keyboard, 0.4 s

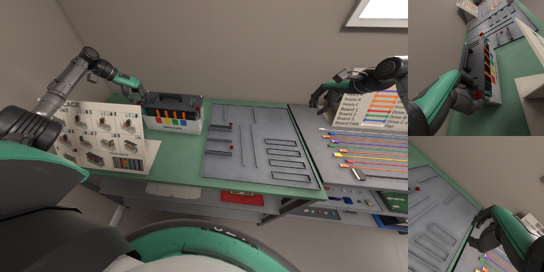R 433 336 418, 1 100 -1, 2 1 100, 28, tips 15 25 124, 24 68 125, 7 68 125, -10 40 66, -21 39 60. L -315 389 540, -2 100 0, -96 -1 -29, 15, tips 15 -29 124, 24 -60 126, 6 -60 126, -10 -41 57, -22 -41 52. Base. Head 17 49. Camera 571, -1 77 64, 100 1 0

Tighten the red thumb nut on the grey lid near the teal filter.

L> d1 r3 w1 i1 q42 z10 thumb 0 1 0 index -1 -5 0 middle 0 -7 -1 ring 1 1 6 little 0 2 5
